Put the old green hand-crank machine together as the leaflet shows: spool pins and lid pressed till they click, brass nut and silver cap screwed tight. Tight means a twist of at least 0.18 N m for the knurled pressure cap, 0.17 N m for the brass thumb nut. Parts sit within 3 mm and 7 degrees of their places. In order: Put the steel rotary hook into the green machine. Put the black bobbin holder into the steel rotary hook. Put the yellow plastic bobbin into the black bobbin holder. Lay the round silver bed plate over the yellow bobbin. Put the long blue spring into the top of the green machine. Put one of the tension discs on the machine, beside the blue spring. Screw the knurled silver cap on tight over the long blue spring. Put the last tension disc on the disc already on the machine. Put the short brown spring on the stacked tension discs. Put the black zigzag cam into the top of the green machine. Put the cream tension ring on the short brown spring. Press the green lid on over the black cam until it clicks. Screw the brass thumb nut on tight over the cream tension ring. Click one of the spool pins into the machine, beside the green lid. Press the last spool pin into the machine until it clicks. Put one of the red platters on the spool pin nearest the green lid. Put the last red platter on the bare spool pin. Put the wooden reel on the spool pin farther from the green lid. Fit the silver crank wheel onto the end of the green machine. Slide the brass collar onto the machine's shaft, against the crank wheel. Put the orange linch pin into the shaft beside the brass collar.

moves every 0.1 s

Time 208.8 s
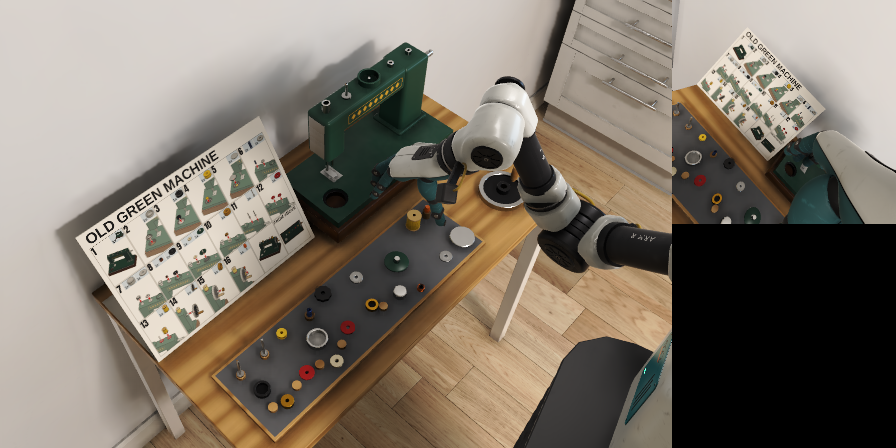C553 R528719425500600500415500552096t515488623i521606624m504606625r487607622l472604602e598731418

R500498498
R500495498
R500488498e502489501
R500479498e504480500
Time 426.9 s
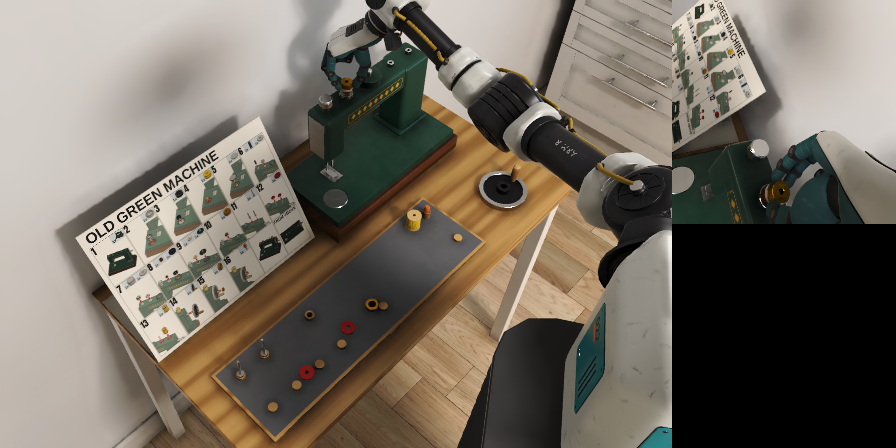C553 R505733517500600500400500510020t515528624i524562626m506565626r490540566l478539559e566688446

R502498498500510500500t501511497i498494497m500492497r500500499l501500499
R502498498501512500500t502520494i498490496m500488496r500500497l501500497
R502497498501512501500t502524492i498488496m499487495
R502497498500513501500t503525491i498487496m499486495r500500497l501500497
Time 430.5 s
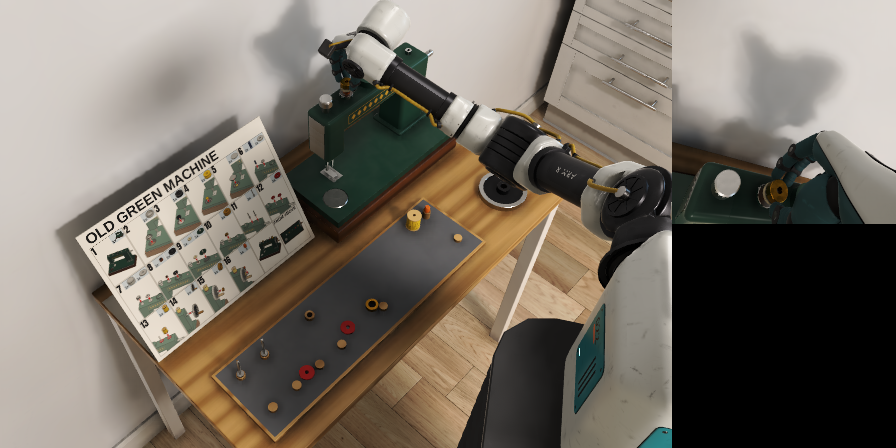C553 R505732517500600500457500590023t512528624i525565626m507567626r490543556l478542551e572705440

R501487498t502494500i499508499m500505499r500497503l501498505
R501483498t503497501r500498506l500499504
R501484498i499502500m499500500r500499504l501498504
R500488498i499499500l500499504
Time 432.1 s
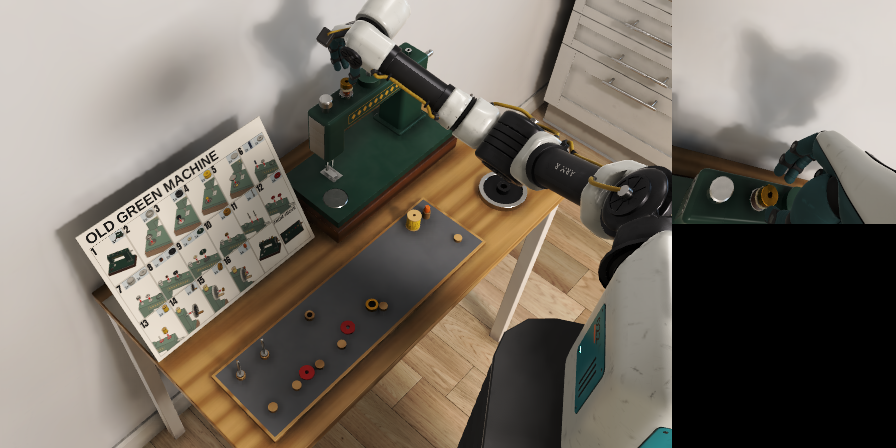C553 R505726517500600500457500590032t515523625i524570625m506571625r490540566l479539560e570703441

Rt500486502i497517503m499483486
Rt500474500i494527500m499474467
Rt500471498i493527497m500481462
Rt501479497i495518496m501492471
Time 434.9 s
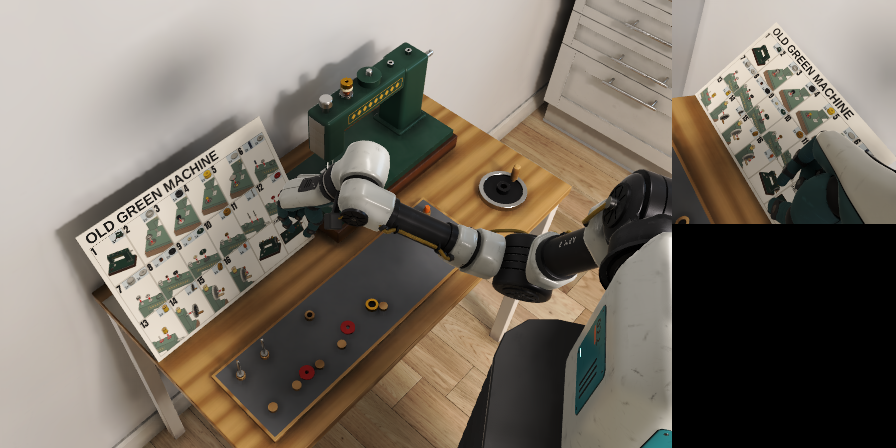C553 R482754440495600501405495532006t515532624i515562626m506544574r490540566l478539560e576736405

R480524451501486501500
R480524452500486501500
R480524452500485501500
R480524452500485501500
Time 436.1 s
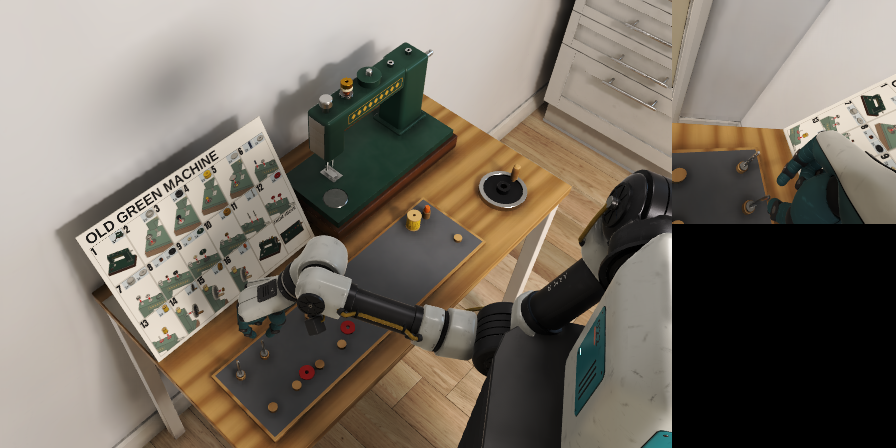C553 R464780401493600499401493492007t515531624i515562626m506544575r490540566l478539560e564739373

hold
R500499499
R500500499
R501504499
R501509500
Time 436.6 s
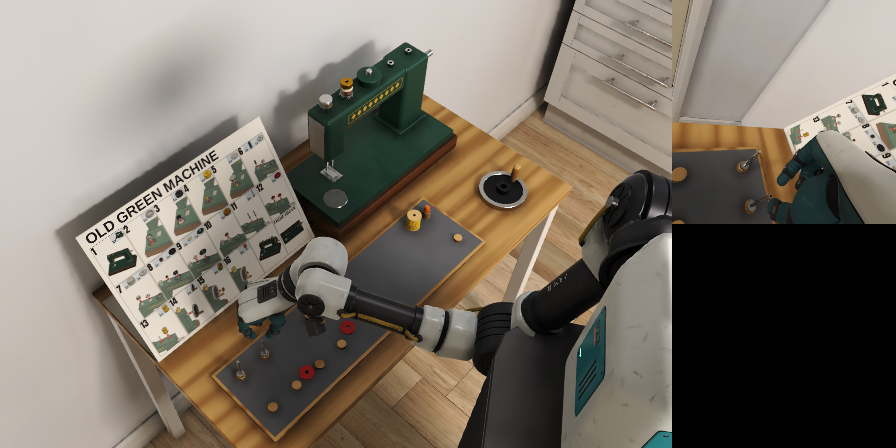C553 R464782401493600499401493492007t515531624i515562626m506544575r490540566l478539560e564739373

R501519500
R501526499
R501529499
R501525499
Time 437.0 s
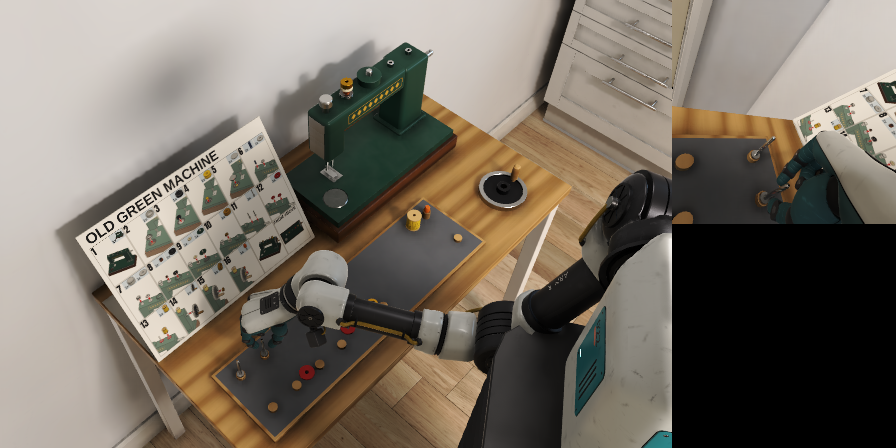C553 R465791401493600499401493492007t515531624i515562626m506544575r490540566l478539560e564739374

R500517499
R500510499
R500503499
hold
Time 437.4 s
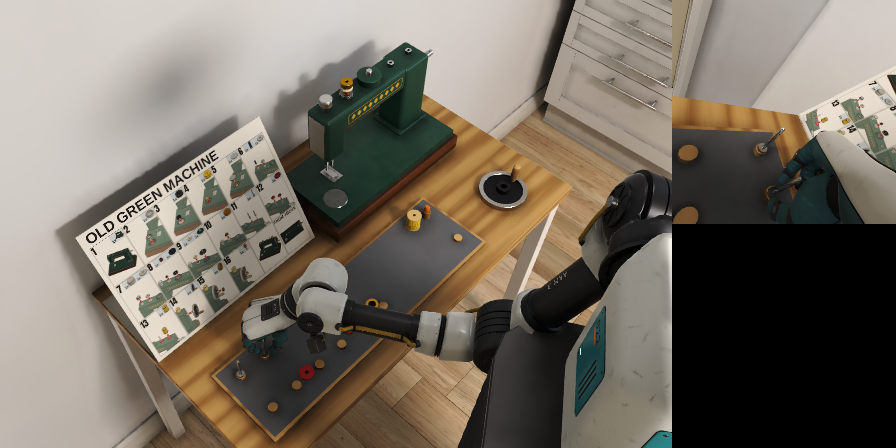C553 R464796401493600499401493492007t515531624i515562626m506544575r490540566l478539560e564739375

hold
R501499498t500506500i500495500
hold
Rt500506500i501494500
R500499499t500505500i501494500
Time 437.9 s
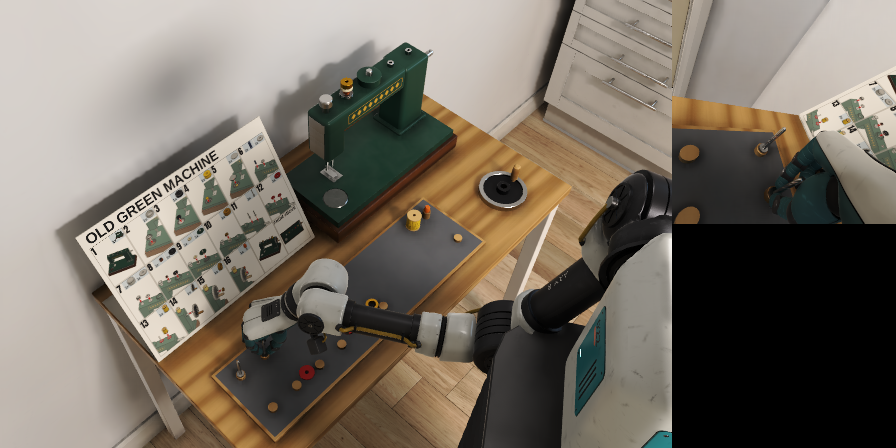C553 R465797401493600499401493492000t515537625i516557626m506544575r490540566l478539560e564739374

R500499499500499500500t500505500i501494500
Rt500502499i500497499
Rt501506497i501493497m500500498r500500499l500500499
Rt501508497i501492497m500500497r500500497l501500497
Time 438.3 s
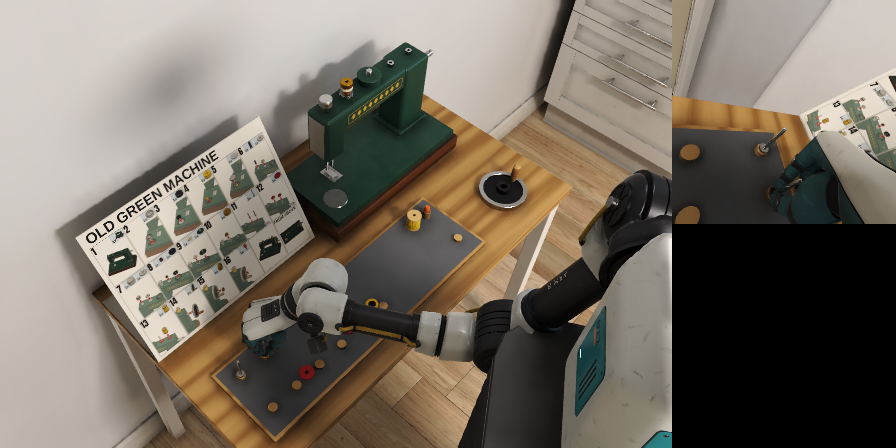C553 R464797400493600499401493491000t515538624i516555626m506544573r490540565l478539559e564739375

Ri501492497m500500497
Rm500500497r500500497l501501497
Rm500500497r500500497
R501498499m500500497r500500497l500500498
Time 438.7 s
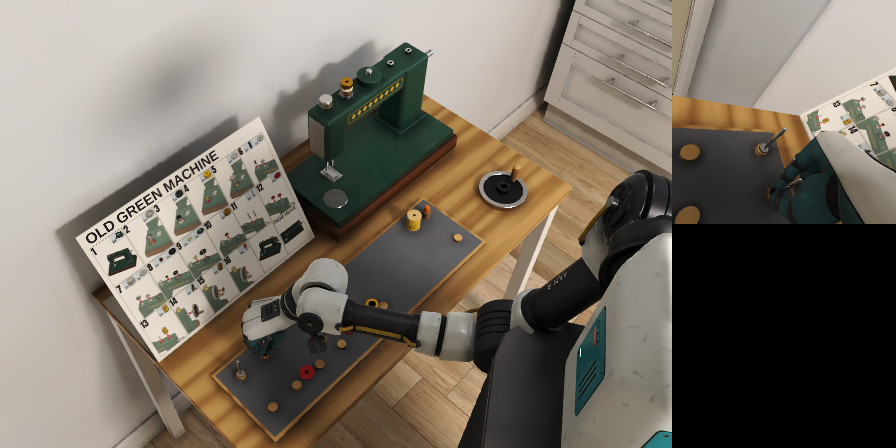C553 R464797401493600499401493491000t515538624i516555626m506544569r490540561l479540556e564739375

R501494499m500500497r500500497l500500498
R501490500
R500482503500502500500m500500497r500501498l500501498
R499477509500503500500
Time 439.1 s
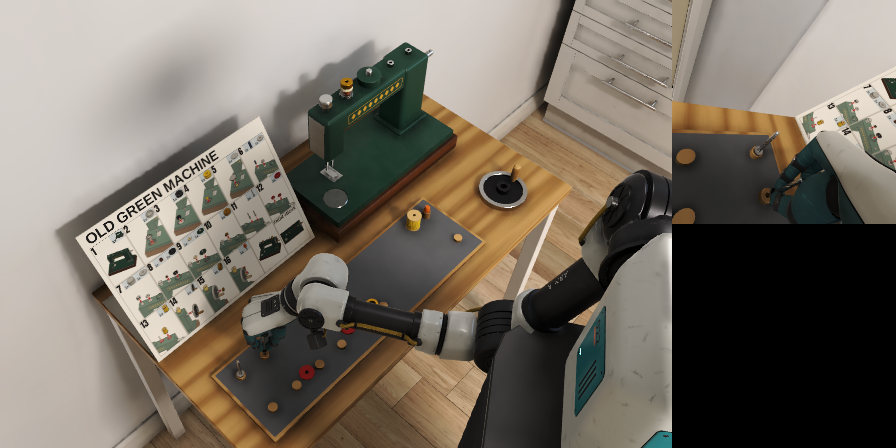C553 R464792402493600499401493493000t515538624i516555626m506544566r490541559l479541553e564739375

R497472520500506500500
R496470532500509500500m500500499r499501499
R495470542500512500500
R495470546501514500500
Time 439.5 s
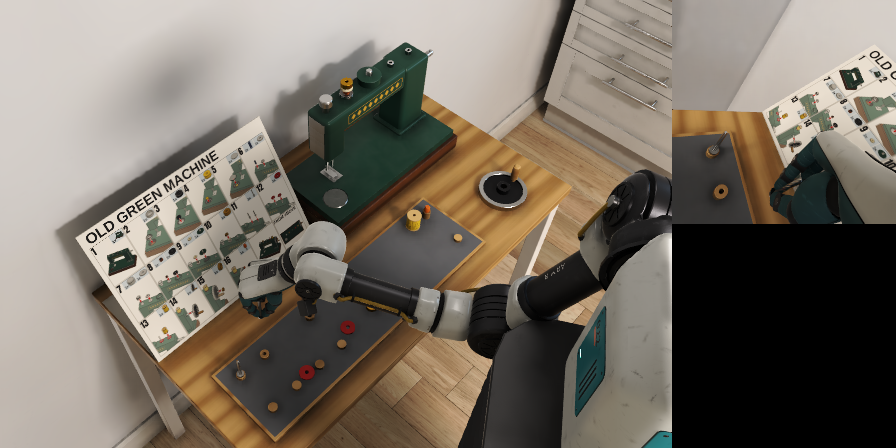C553 R463781415493600500400493506000t515538624i516555626m506544565r490542558l478541553e563738381

R500471547501515500500
R507470546500515500500
R517471543500514500500
R525471541500514500500
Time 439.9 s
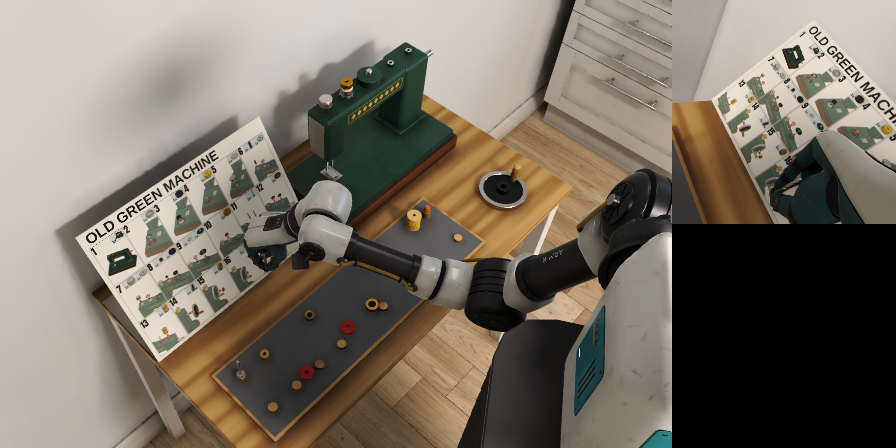C553 R467770434493600501404493526000t515538624i516555626m506544565r490542558l478541553e564736393

R530473541501515500500
R532473541501515500500
R532473540500514500500
R532473539500514499500
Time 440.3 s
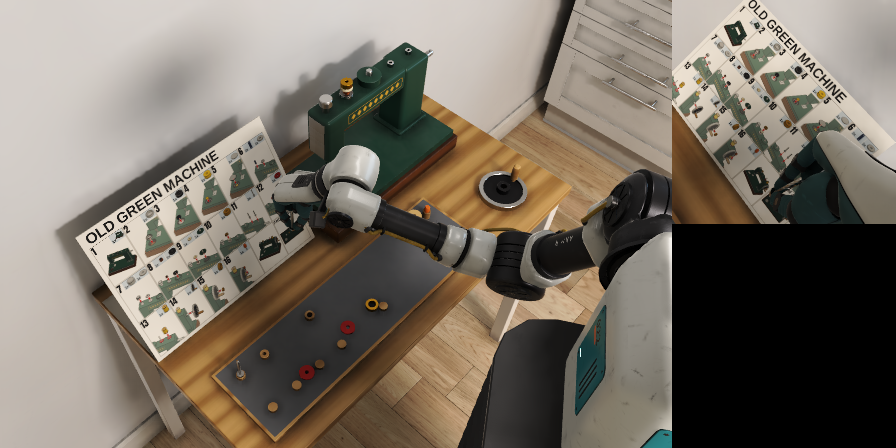C553 R480760451493600503411493545000t515538624i516555626m506544565r490542558l478541553e574735405

R532472540500515499500
R532472539500515500500
R531472539500514500500
R531472540500514500500
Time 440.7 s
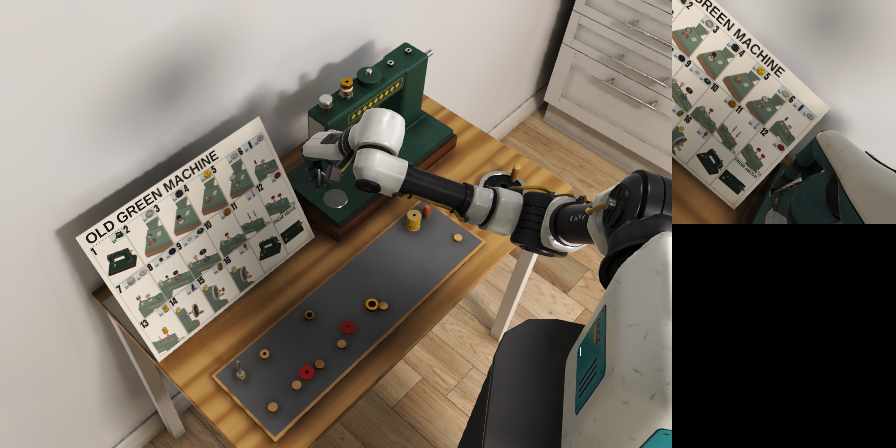C553 R493749467494600504422493562000t515538624i516555626m506544565r490542558l478541553e585728421

R532472540500515500500
R532473540500515499500
R532472540501515499500
R531472540501514500500
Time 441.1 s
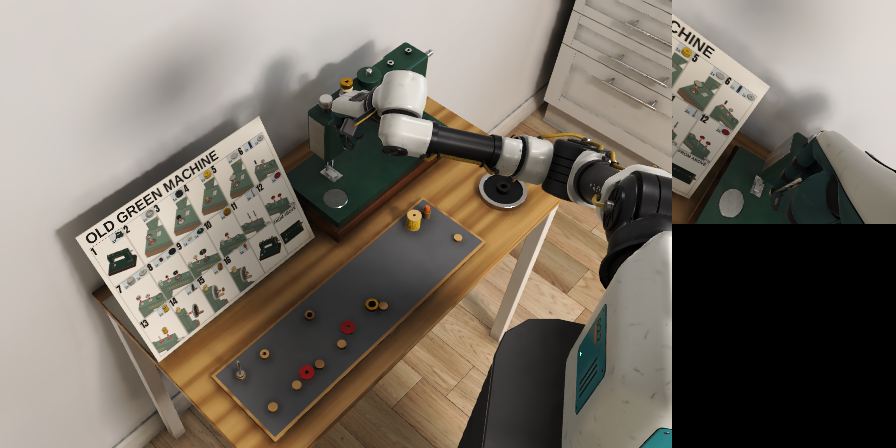C553 R504740482496600505435493576000t515538624i516555626m506544565r490542558l478541553e598713437

R528475536500513500500
R525478532500512500500
R522479533500512500500
R518480538500513500500
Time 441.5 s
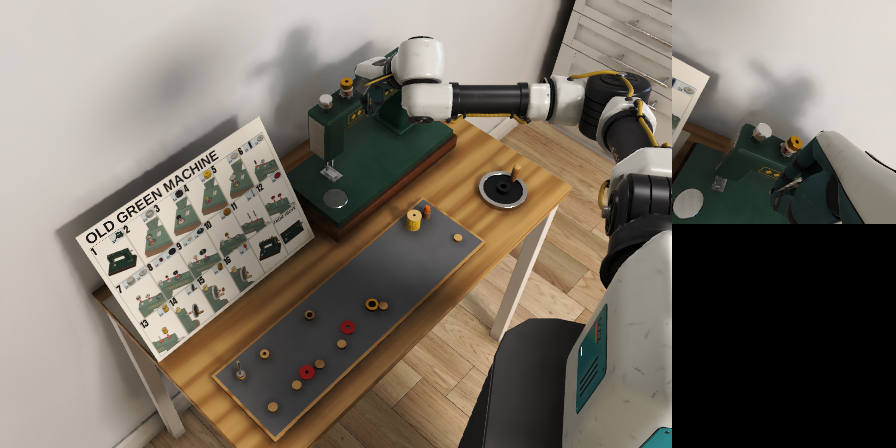C553 R516730498496600506451493587000t515538624i516555626m506544565r490542558l478541553e608688449

R513482544500513500500
R507488543500512500500
R501493538501510499500
R499495536501510499500
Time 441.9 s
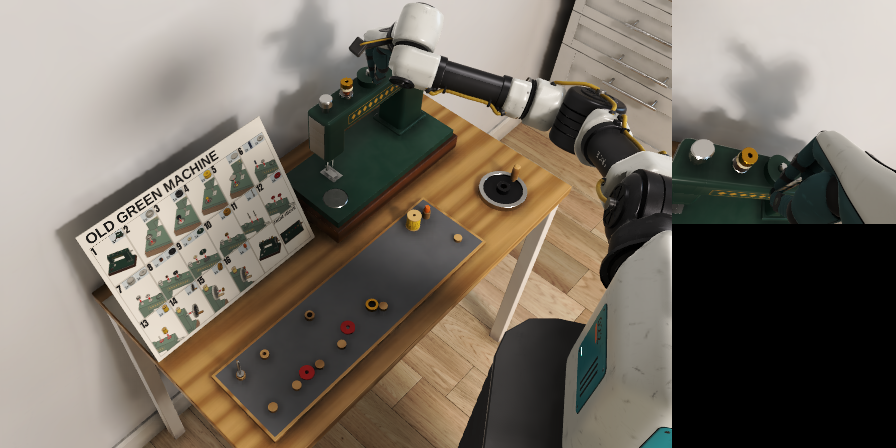C553 R519726516497600506465493594000t515538624i516555626m506544565r490542558l478541553e599695448

R501495542501512499500
R508496547501514499500
R517498544501514499500
R523501539501512500500
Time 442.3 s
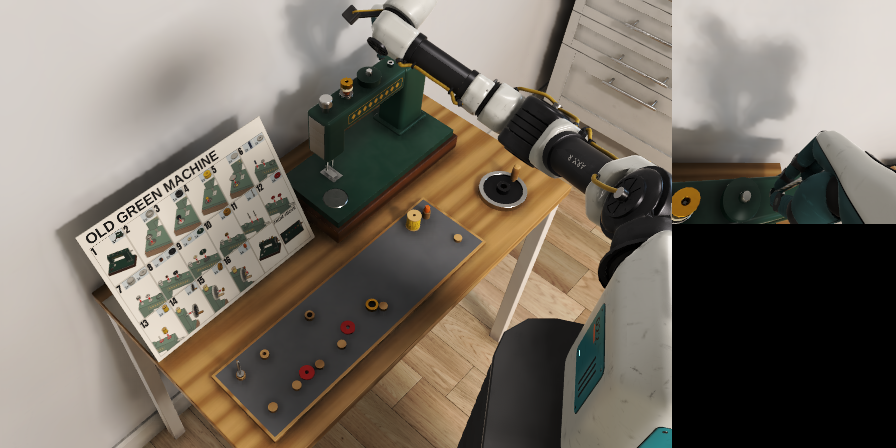C553 R523725534499600506483494598000t515538624i516555626m506544565r490542558l478541553e580699445

R523506529501510500500
R517509518501506499500
R508506506501503499500
hold
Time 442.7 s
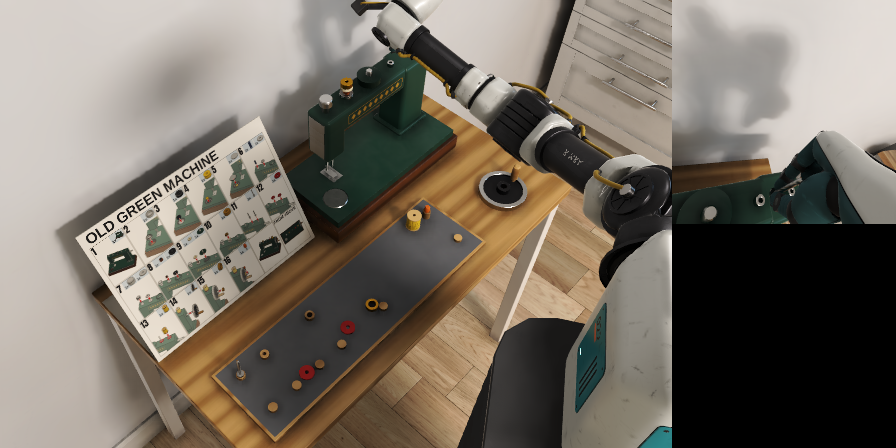C553 R529729541499600506491494599000t515538624i516555626m506544565r490542558l478541553e575696445

hold
hold
R501501499
R502504499
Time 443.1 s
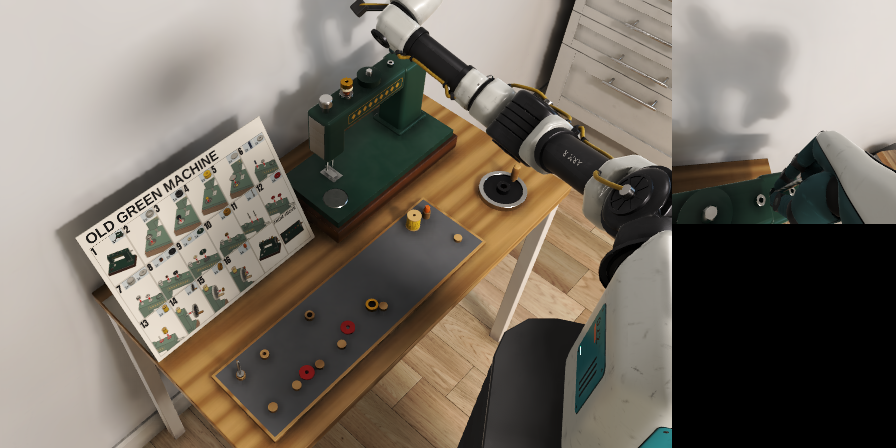C553 R529729541500600506491494599000t515538624i516555626m506544565r490542558l478541553e574696445

R501504499
R501501498
hold
hold
hold
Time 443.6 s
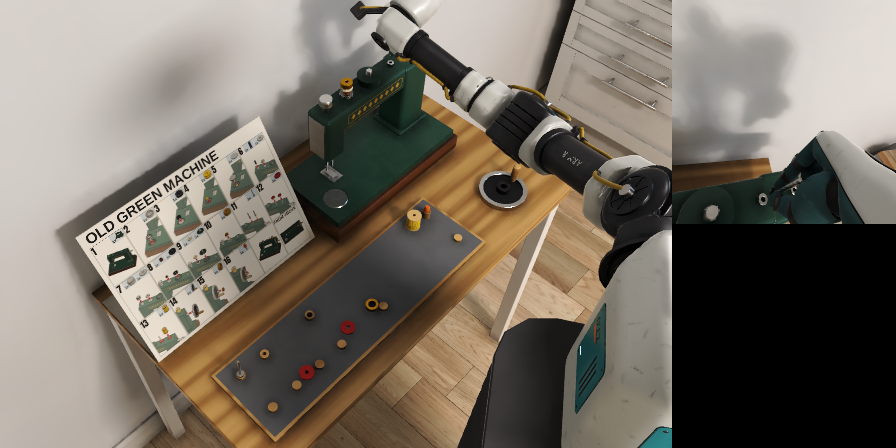C553 R529731541500600507491493599000t515538624i516555626m506544565r490542558l478541553e574696445

hold
R501500498500500501500
R501503498499500502500
R501506498499500502500
R502508498499500502500
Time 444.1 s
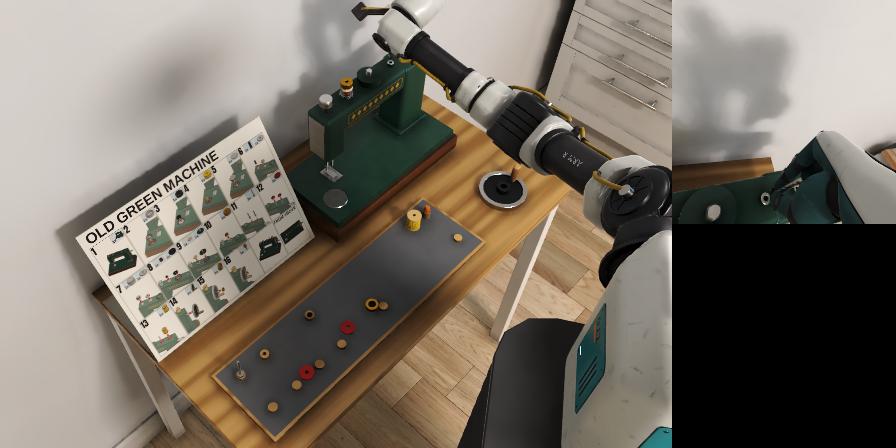C553 R529732541498600506491494599000t515538624i516555626m506544565r490542558l478541553e575697445

R501510498
R501510498
R501510497
R501513497
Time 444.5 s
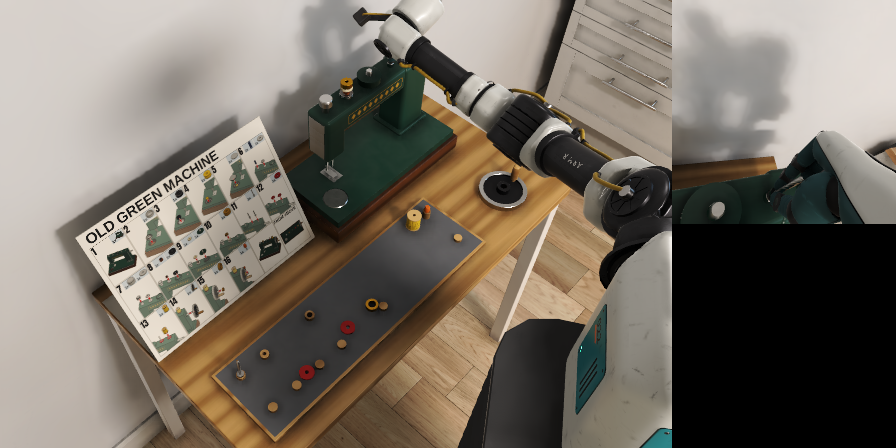C553 R529735541496600506491494599000t515539624i516554626m506544565r490542558l478541553e575698445

R501518498
R501521498
R501523498
R500524498
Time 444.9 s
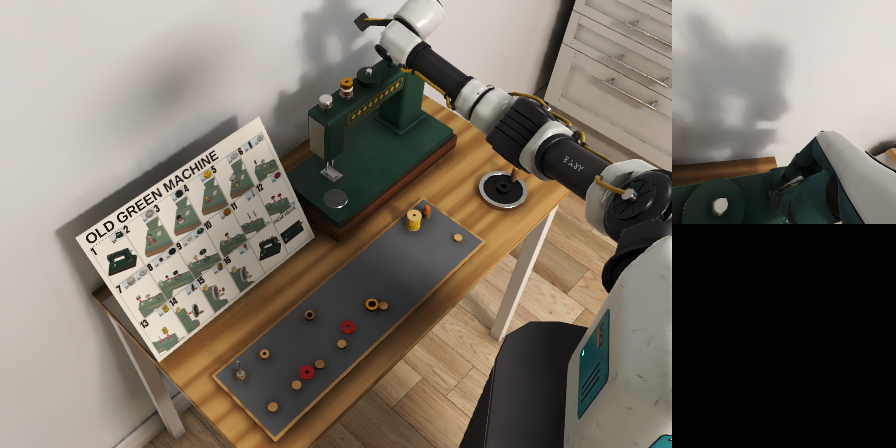C553 R529737541496600507491493599000t515539624i516554625m506544565r490542558l478541553e574698444

R500522498
R500520498
R500515498
R500508498
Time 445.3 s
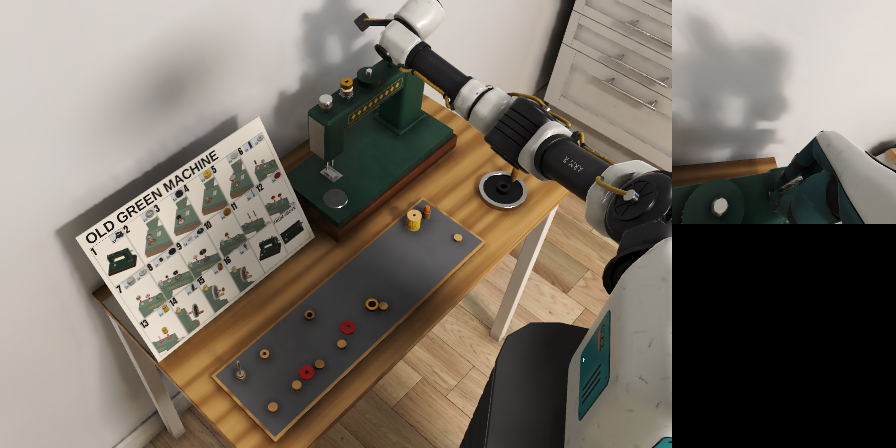C553 R529737541496600507491493599000t515539624i516554625m506544565r490542558l478541553e573698444

R500501498
R501496498
R501495497
hold
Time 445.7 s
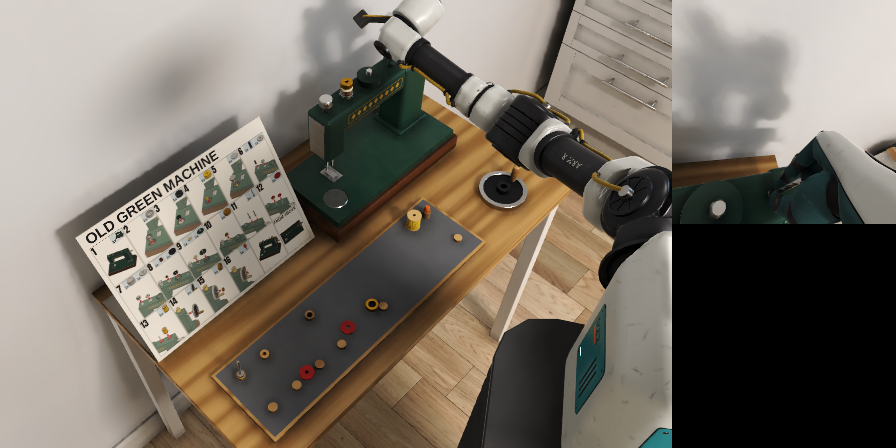C553 R529737541497600505491495599000t515538625i516554625m506544565r490542558l478541553e575698445

R501496497
hold
hold
R501496498t500504499i500496499
R501495498t500499500i500499500
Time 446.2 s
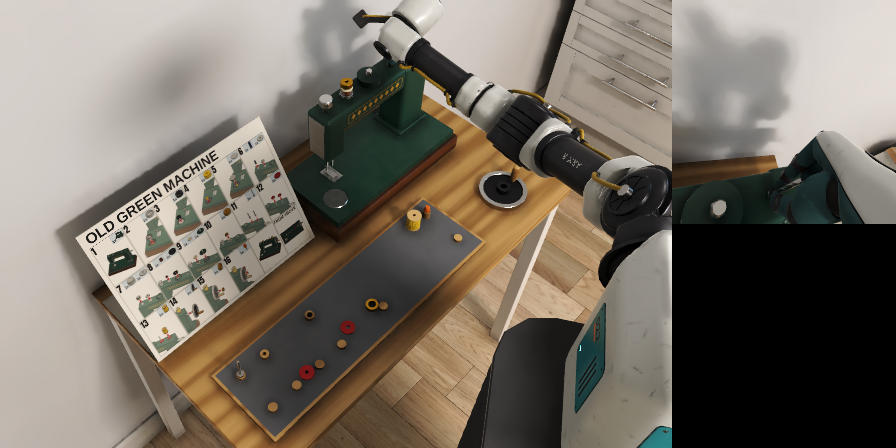C553 R529737541497600505491495599000t515537625i516554626m506544565r490542558l478541553e575698445

Rt500498500i500502500
Rt500496500i499504500
R501494497t500494499i499508499m500500502r500500502l500500502
R501490497t500496500i499507500m500501504r500499504
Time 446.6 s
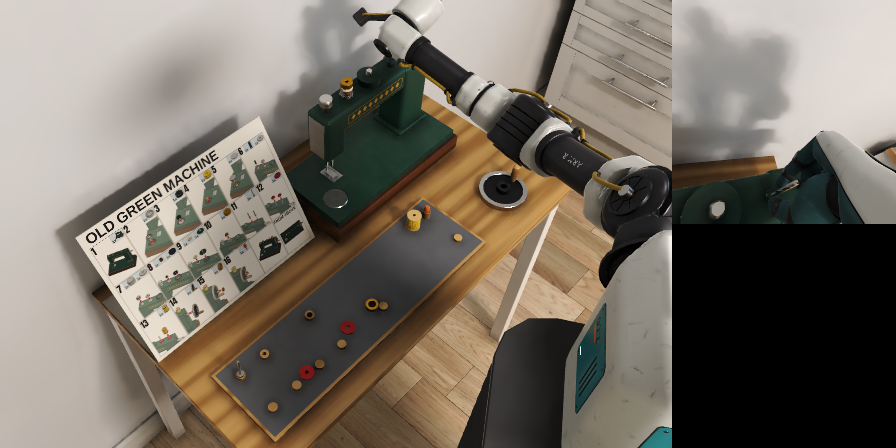C553 R529735541497600505491495599005t515532624i516560625m506544566r490541559l478541554e575698445

R501482498m500500504l501498503
R502476498i500501500m500500504r500500504l501498503
R501472498r500501503l501499504
R500471496m500500502r500500502
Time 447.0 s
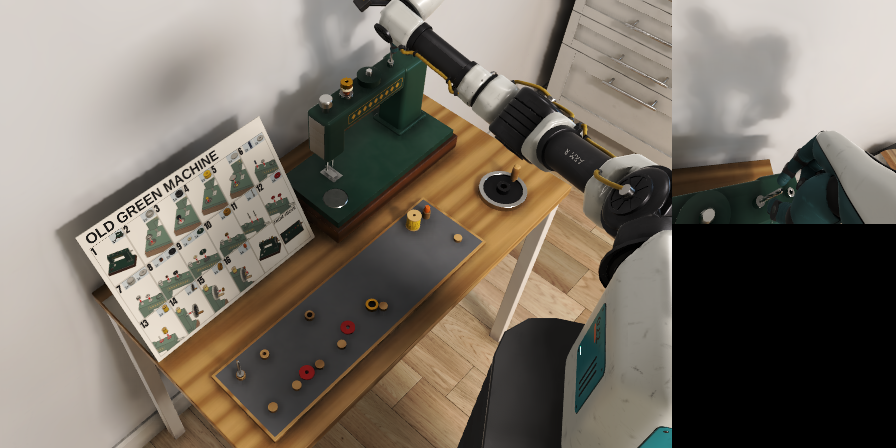C553 R529726541497600505491495599007t515531625i516562625m507544571r490541564l479539558e576695446

R494475490500497501500m500500502r500500502
R487480482500493500500m500500502l500500501
R477487471500488500500m500500502
R470493463500484500500r500499501
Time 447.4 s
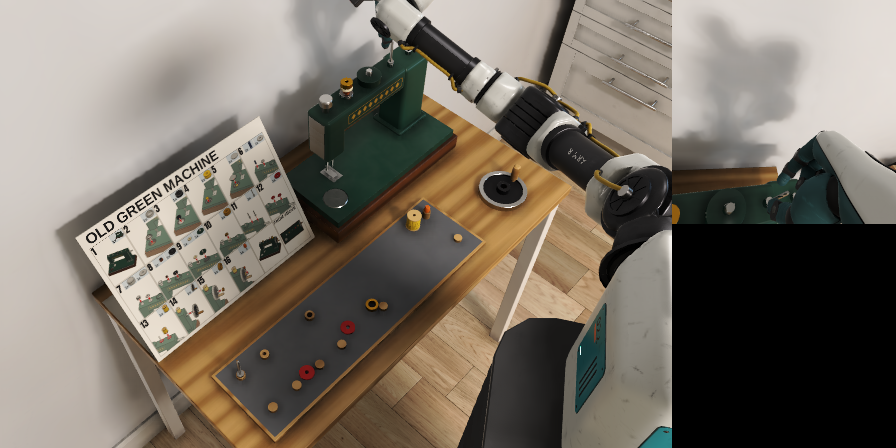C553 R523720535496600505482494598007t515531625i516562625m507544573r490541565l478539559e578695446

R468498456500482500500m500500501
R469499453500481500500m500499501
R476500450500481500500
R483501447500481501500
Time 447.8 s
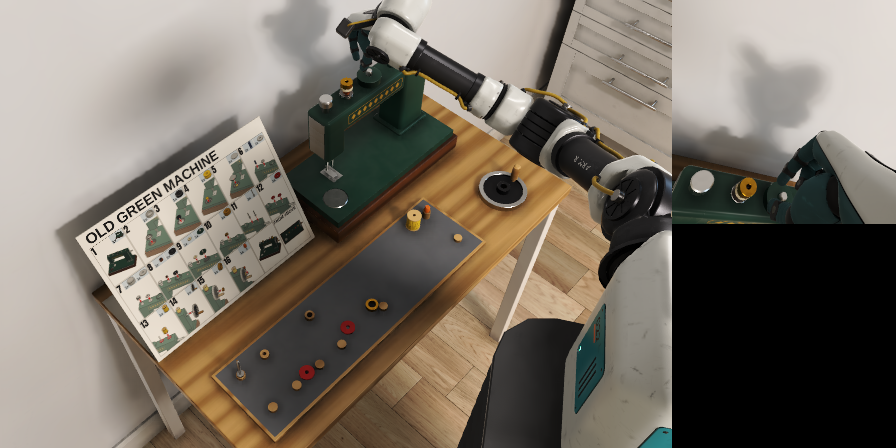C553 R511720518495600505458494591007t515531625i516562625m507543574r490540566l478539559e584699445

R489503443500481501500
R491503441500480500500
R490506441499480500500
R488508444499481500500
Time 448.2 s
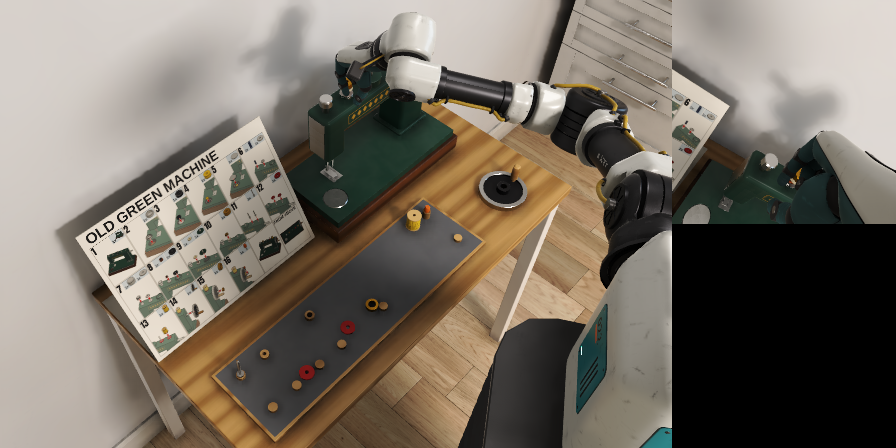C553 R506722495494600504435493576007t515531625i516562625m507543574r490540566l478539559e600695448

R484514447499481500500
R480518449500481500500
R476522451500480501500
R475523453500481500500
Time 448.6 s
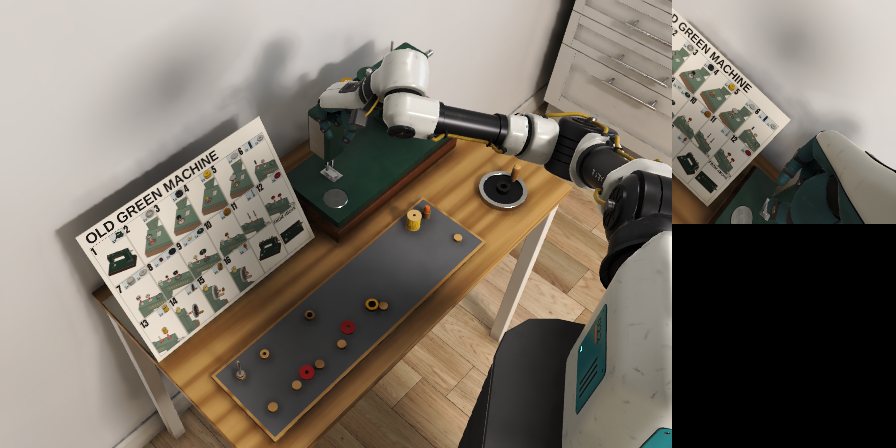C553 R498730472493600502416493553007t515531625i516562625m507543574r490540566l478539559e598705442

R475524453500481500500
R476524452500481500500
R476523452500481500500
R476523453500481500500
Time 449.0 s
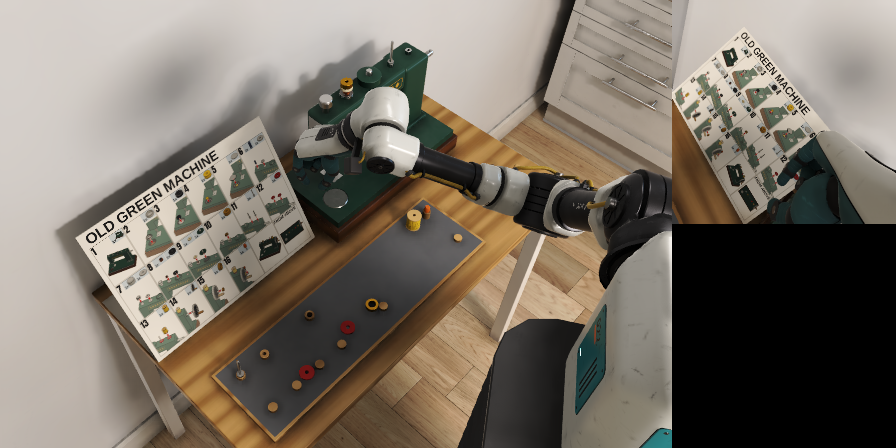C553 R487740453493600501405493530007t515531625i516562625m507543574r490540566l478539559e587723427

R476523453500481500500
R476524452500481500500
R477523452500481500500
R477523453501481501500
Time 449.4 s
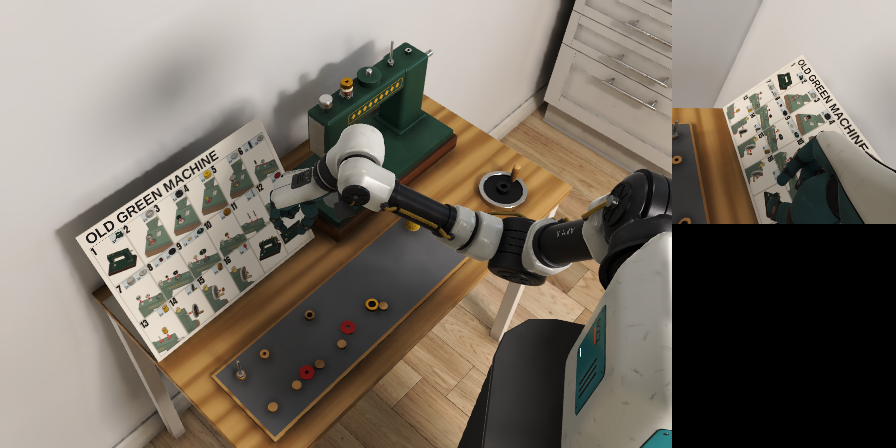C553 R478750435493600499400493503007t515531625i516562625m507543574r490540566l478539559e575732411

R477523453501481501500
R476523453500481500500
R476524452500480500500
R476523453501481500500
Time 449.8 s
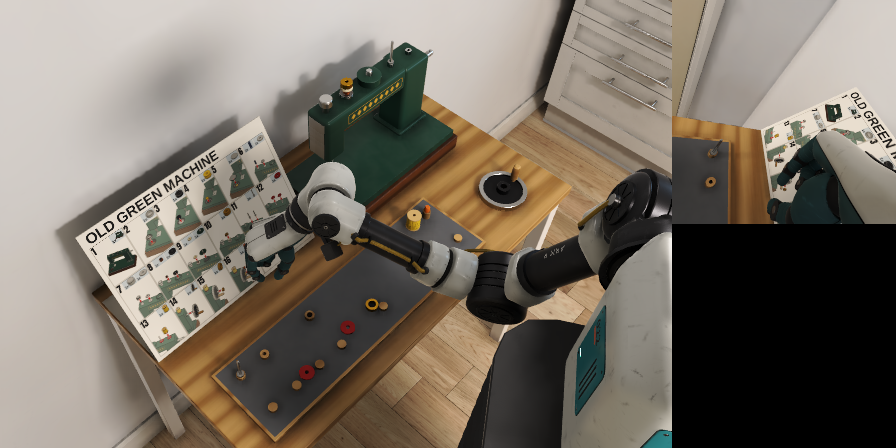C553 R468761416493600497403493476007t515531625i516562625m507543574r490540566l478539559e564736395

R477523453501481500500
R477523453500481500500
R478523455500482501500
R479523458500483501500
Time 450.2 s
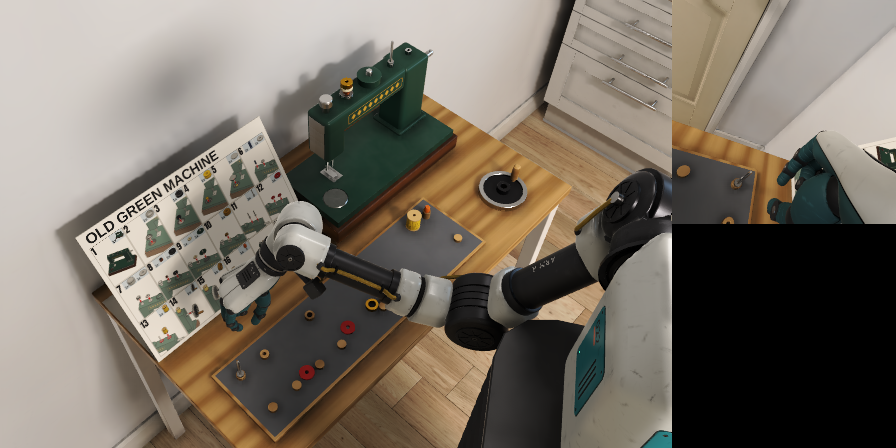C553 R458771398494600496412493452007t515531625i516562625m507543574r490540566l478539559e554734383

R484522467500487501500
R490520477500491500500
R495517488
R499511496
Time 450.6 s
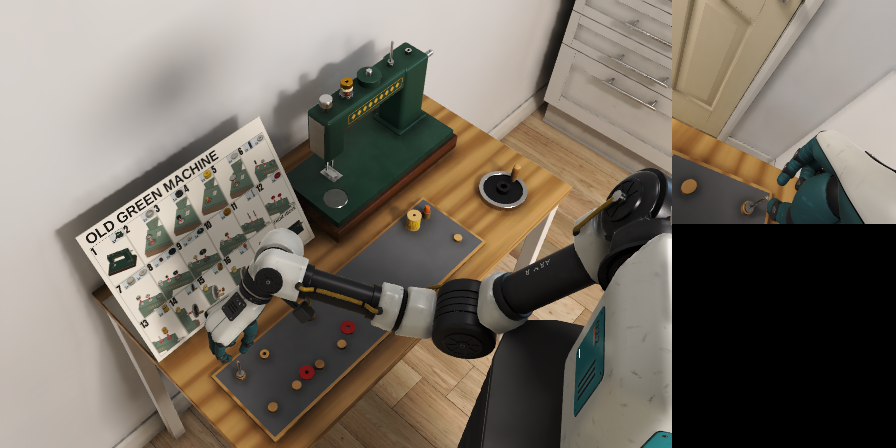C553 R454779390495600496418493443007t515531625i516562625m507543574r490540566l478539559e548731379

R501504499
R501500499
hold
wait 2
R501503500
